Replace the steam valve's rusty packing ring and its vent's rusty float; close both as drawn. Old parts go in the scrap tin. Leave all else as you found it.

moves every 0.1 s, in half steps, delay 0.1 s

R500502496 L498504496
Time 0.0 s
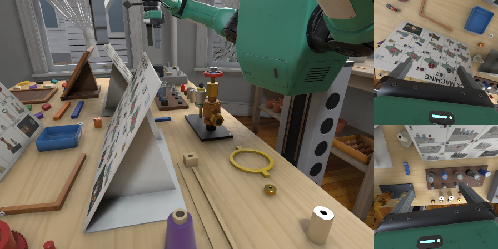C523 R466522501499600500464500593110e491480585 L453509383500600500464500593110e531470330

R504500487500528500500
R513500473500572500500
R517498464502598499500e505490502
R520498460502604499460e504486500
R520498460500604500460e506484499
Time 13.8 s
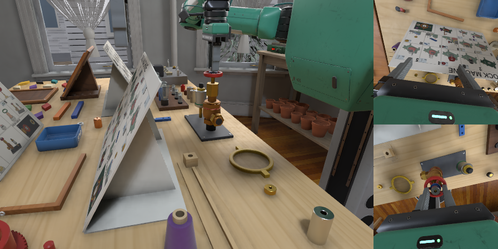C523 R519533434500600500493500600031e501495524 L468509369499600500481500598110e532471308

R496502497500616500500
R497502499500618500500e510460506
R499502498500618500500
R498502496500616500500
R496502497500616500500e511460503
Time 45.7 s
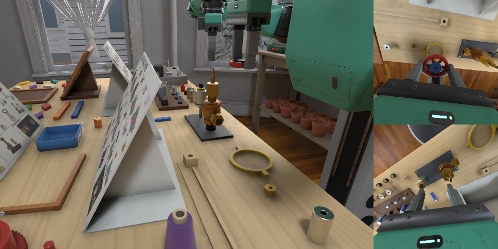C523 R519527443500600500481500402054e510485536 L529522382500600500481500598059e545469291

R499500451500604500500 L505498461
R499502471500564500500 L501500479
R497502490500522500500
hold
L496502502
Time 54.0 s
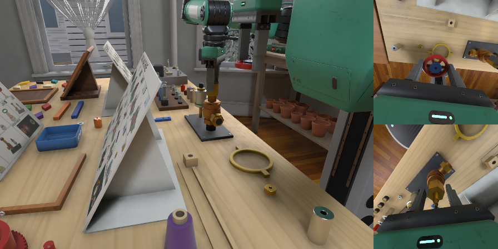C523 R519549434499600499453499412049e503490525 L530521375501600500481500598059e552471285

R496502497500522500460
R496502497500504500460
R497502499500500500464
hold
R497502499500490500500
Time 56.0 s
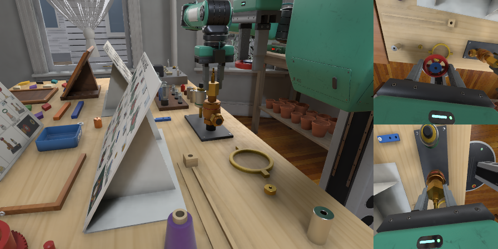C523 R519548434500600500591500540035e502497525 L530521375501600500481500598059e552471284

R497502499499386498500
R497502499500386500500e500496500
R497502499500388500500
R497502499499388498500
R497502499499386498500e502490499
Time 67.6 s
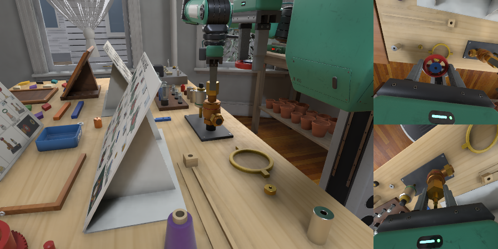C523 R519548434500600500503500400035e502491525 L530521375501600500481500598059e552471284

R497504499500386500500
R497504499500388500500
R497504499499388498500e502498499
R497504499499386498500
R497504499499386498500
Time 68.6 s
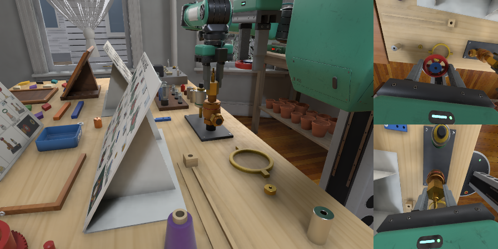C523 R519548434499600500581501559035e502497525 L530521375501600500481500598059e552471285

R497504499500386500500
R497504499499386498500
R497504499500386500500
R497504499500388500500e500494500
R497504499500388500500
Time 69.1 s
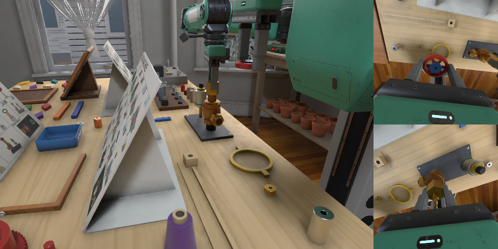C523 R519548434500600499484501599035e502500525 L530521375501600500481500598059e552471285

R497504499500386500500
R497504499500386500500e500494500
R497504499500386500500
R497504499500412500500
R497504499500460500500
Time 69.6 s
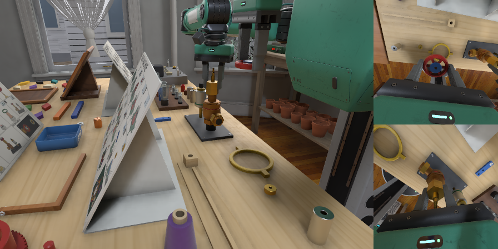C523 R519548434500600499406500534035e501502525 L530521375501600500481500598059e552471285

hold
hold
R497504499500500500514
hold
hold
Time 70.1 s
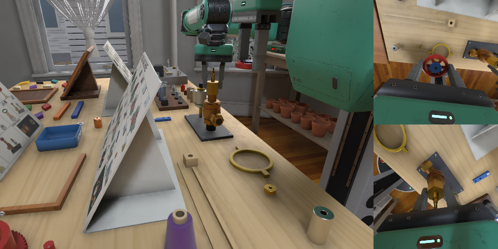C523 R519548434500600500403500524048e501503525 L530521375501600500481500598059e552471285

hold
R498502496500508500500
R496502497500548500500
R497502499500592500500e501478502
R497502499500610500500
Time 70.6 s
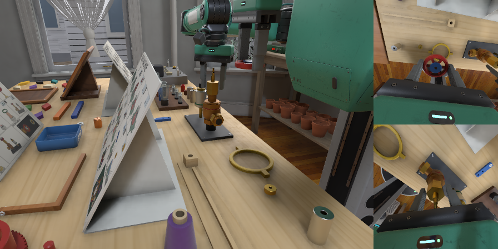C523 R519548434499600500413500549049e501503525 L530521375501600500481500598059e552471285

R497502499500614500500e502472504
R496502497499614498500
R498500496499612498500
R497502499500612500500
R497502499500614500500e503472501
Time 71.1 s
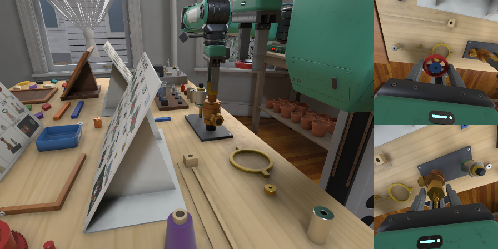C523 R519548434500600500502500600049e502500525 L530521375501600500481500598059e552471285

R497502499500614500500
R497502499500612500500
R499504498500612500500
R496502497500614500500e502474499
R496502497500614500500
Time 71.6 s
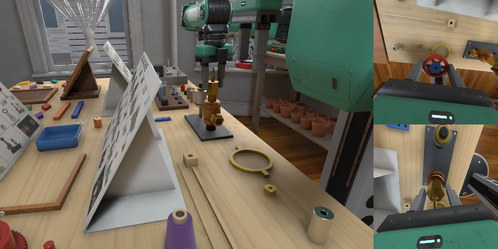C523 R519548434500600500590500544049e502497525 L530521375501600500481500598059e552471285

R499502498499614498500
R499502498499612498500e505474504
R497502499500612500500
R497502499500614500500
R497502499500614500500
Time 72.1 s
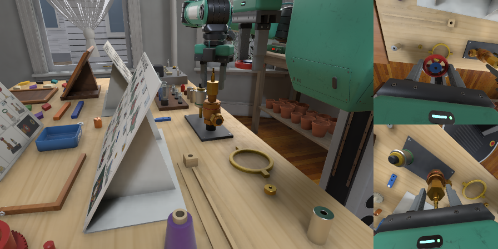C523 R519548434500600499580500441049e502494526 L530521375501600500481500598059e552471285

R497502499502612499500e503474496
R498502496502612499500
R498502496500614500500e504470500
R497502499500614500500
R497502499500614500500
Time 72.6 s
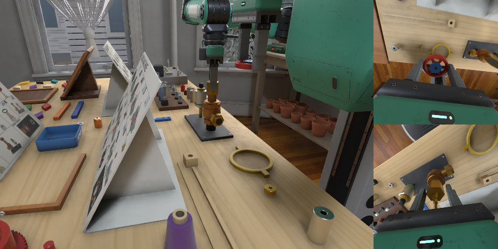C523 R519548434500600500484500401049e502491525 L530521375501600500481500598059e552471285

R497502499500606500500
R497502499500564500500e505474502
R496502497500520500460
R498502496500502500460
R497502499500500500462
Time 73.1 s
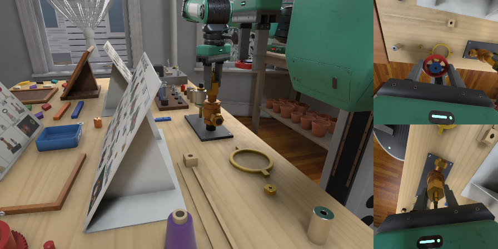C523 R519548434499600500430499429035e503488525 L530521375501600500481500598059e552471285

hold
R497502499500492500500
R497502499500454500500
R497502499500414500500
R497502499500396500500
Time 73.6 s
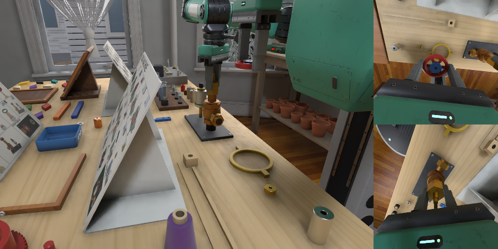C523 R519548434499600499450499414035e503489525 L530521375501600500481500598059e552471284

R497502499500394500500e502494504
R497502499500394500500
R497502499500394500500
R497502499500394500500e502492499
R497502499500392500500
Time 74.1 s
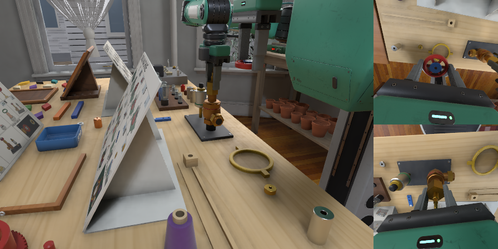C523 R519548434500600499547500412035e502493526 L530521375501600500481500598059e552471284

R497502499500394500500
R497502499500394500500
R497502499500392500500e501494497
R497502499500392500500
R497502499500394500500
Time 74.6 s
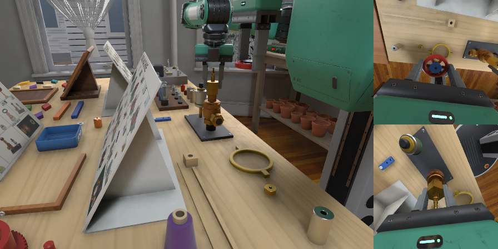C523 R519548434500600500600500495035e502495525 L530521375501600500481500598059e552471284

R497502499500394500500e501492502
R497502499500394500500
R497502499500394500500
R497502499500394500500
R497502499500392500500e500494500
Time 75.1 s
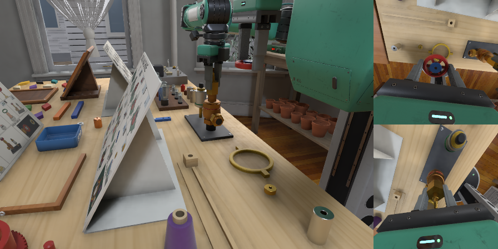C523 R519548434500600500556500583035e502498525 L530521375501600500481500598059e552471285

R497502499500392500500
R497502499500394500500
R497502499500394500500e500494500
R497502499500400500500
R497498499499438498500
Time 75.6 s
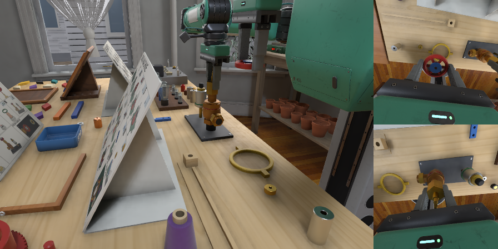C523 R519547434499600500459500591035e501500525 L530521375501600500481500598059e552471284

R497496499
R496496497500498500500
hold
hold
R497502499
R497498499
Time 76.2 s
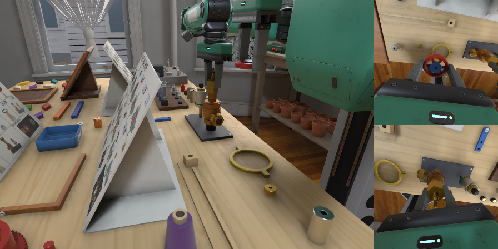C523 R519546434500600500443500582035e501501525 L530521375501600500481500598059e552471284

R497478499
R497456499e503456501
R497438499e504442500
R497428499
R496426497500502500500
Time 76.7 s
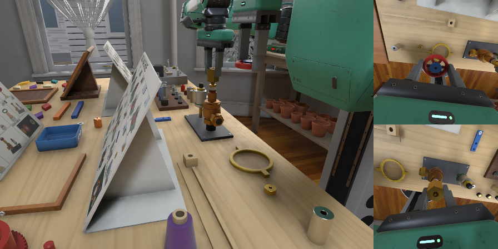C523 R519535434500600499443500582035e502495525 L530521375501600500481500598059e552471285

R493432495500508500500
R479452486500516500500
R465480475502522499500
R447518462500524500500
R432552452500526500500e484504470
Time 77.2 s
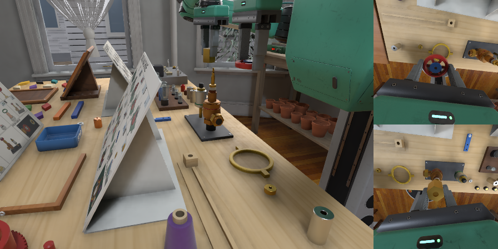C523 R514523431500600500455500589035e501487521 L530521375500600500481500598059e552471285

R431576450500526500500e484514468
R438590453498526501500e485524472
R446600460498526501500
R454606467498526501500
R468612476498524501500
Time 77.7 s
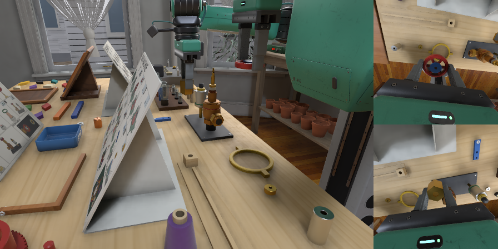C523 R498546419500600500479500598035e496496511 L530521375501600500481500598059e552471285

R479614486498522501500
R489612492500514500500
R496602497
R497580499
R497558499498500501500e504512507
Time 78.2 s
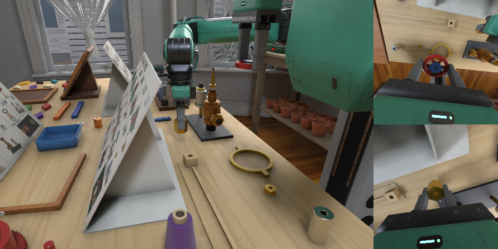C523 R494575416500600500492500600035e495512508 L530521375501600500481500598059e552471285

R499538498
R499524498
R497512499
hold
hold
R497506499500500500519
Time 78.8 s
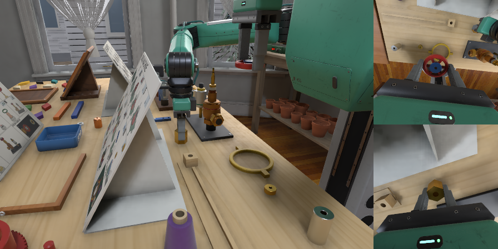C523 R494582416500600500492500600035e495516507 L530521375501600500481500598059e552471284

hold
hold
hold
R497490499
R497466499
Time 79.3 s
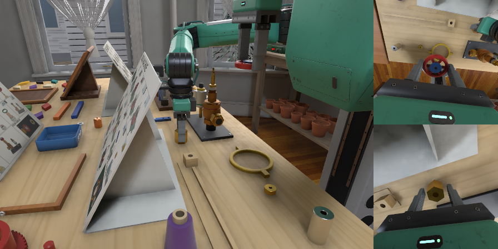C523 R494582416500600500492500600054e495516507 L530521375501600500481500598059e552471284

R498440501
R500416500
R507402505500500500482
R520398517
R533398526
